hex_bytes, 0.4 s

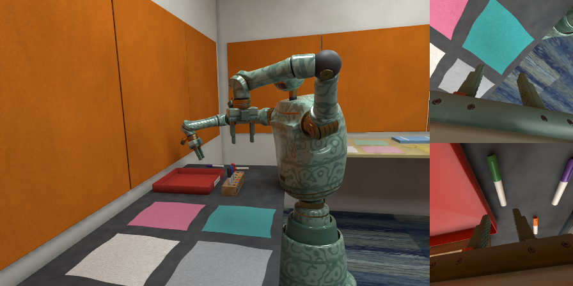R -102 387 1741, 37 92 -9, 26 -1 97, 40. L 98 174 1054, 0 100 2, 98 -1 17, 60. Base. Camera 493, -1 17 99, 100 5 0

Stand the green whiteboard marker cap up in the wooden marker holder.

929827A048027F3801A99800800800800800800753800800800
